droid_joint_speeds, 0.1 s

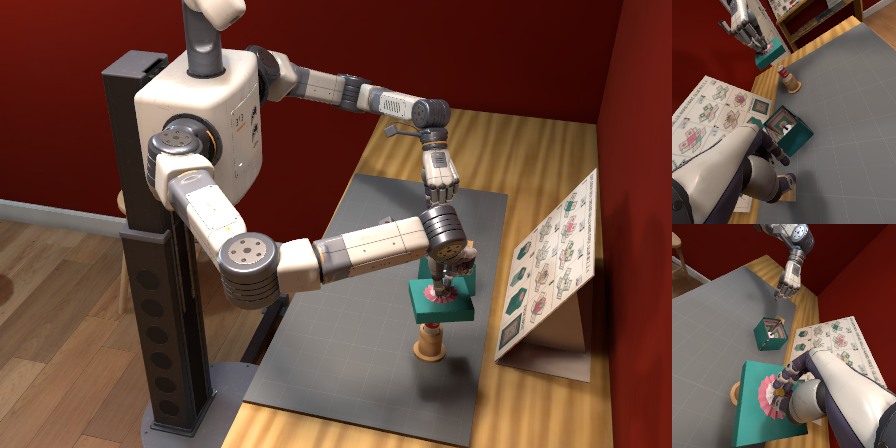R joints 80 49 -76 81 112 -72 -54, 590 -215 214, 0 0 -100, 15 99 0, 7, tips 15 35 124, 25 57 126, 7 59 125, -10 42 57, -22 42 52. L joints 48 51 -49 106 81 -68 -23, 520 175 141, 0 0 -100, -42 91 0, 4, tips 15 -33 124, 15 -61 126, 6 -44 74, -10 -40 66, -21 -39 59. Torso joints 716. Base. Camera 676 -1386 1123, -20 81 -55, 97 25 1

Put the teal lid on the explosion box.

[0.07, -0.44, 0.01, 0.02, -0.16, 0.01, 0.22, 1.00, 0.000, 0.000, 0.000, 0.000, 0.000, 0.000, 0.000, 0.000, 0.000, -0.009, 0.009, -0.007, 0.000, 0.000, 0.000, 0.00, 0.01, 0.00, 0.00, 0.00, 0.00, 0.00, 0.95, 0.000, 0.000, 0.000, 0.000, 0.000, 0.000, 0.000, 0.000, 0.000, 0.000, 0.000, 0.000, 0.000, 0.000, 0.000, 0.000, 0.000, 0.000, 0.00]
